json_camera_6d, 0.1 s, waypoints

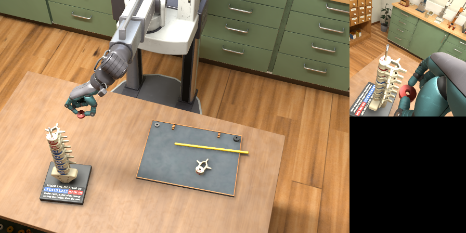R -323 -5 1559, -8 83 55, -99 -15 8, 6, tips 18 28 104, 18 66 105, 7 33 73, -8 29 66, -17 31 59. Base. Camera 1615, 3 -60 -80
{"arm": {"position": [-0.323, -0.005, 1.559], "rotation": [-0.145, 0.541, -0.828, -0.986, -0.148, 0.076], "gripper": 0.006, "thumb": [0.018, 0.028, 0.104], "index": [0.018, 0.066, 0.105], "middle": [0.007, 0.033, 0.073], "ring": [-0.008, 0.029, 0.066], "little": [-0.017, 0.031, 0.059]}, "base": [0.000, 0.000, 0.000]}

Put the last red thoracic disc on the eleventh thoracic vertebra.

{"arm": {"position": [-0.363, 0.008, 1.524], "rotation": [-0.103, 0.539, -0.836, -0.992, -0.116, 0.047], "gripper": 0.000, "thumb": [0.017, 0.031, 0.102], "index": [0.019, 0.060, 0.102], "middle": [0.007, 0.033, 0.074], "ring": [-0.009, 0.029, 0.065], "little": [-0.016, 0.031, 0.060]}, "base": [0.000, 0.000, 0.000]}
